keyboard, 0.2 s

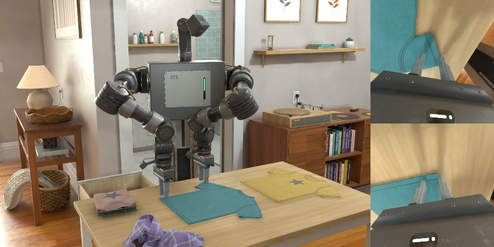R -96 616 1519, 0 100 0, -46 0 89, 31. L 75 616 1685, 0 100 0, -46 0 89, 36. Base. Camera 1445, 0 21 98, 100 1 0

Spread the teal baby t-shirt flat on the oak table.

R> f1 L> f2
